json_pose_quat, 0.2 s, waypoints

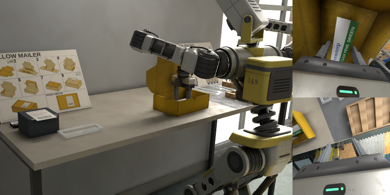R 297 -239 223, 17 1 -99, 7 -100 0, 65. L 361 87 41, 0 0 -100, -98 -22 0, 65. Base. Camera -903 1041 474, 83 -49 -26, -50 -86 4
{"right": {"position": [0.297, -0.239, 0.223], "rotation": [0.002, -0.996, -0.037, -0.085], "gripper": 0.065}, "left": {"position": [0.361, 0.087, 0.041], "rotation": [0.002, -0.780, 0.626, 0.001], "gripper": 0.065}, "base": [0.000, 0.000, 0.000]}

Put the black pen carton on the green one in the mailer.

{"left": {"position": [0.358, 0.087, 0.065]}}
